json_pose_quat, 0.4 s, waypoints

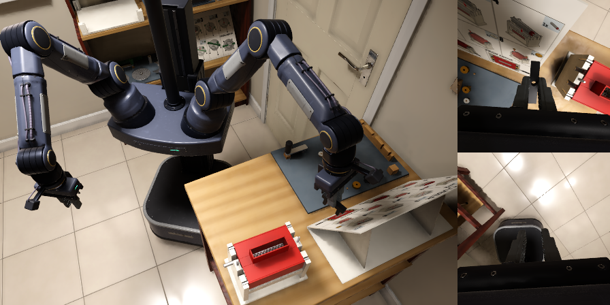R 504 -149 112, 0 0 -100, 5 -100 0, 24. L 415 606 235, 13 16 -98, 79 -61 0, 13. Base. Camera 875 444 969, -60 -15 -79, -21 98 -3
{"right": {"position": [0.504, -0.149, 0.112], "rotation": [0.001, 1.000, 0.024, 0.001], "gripper": 0.024}, "left": {"position": [0.415, 0.606, 0.235], "rotation": [0.046, -0.892, -0.441, -0.094], "gripper": 0.013}, "base": [0.000, 0.000, 0.000]}

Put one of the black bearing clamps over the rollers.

{"left": {"position": [0.488, 0.550, 0.245], "rotation": [0.030, -0.947, -0.304, -0.102], "gripper": 0.000}, "base": [0.000, 0.000, -0.001]}
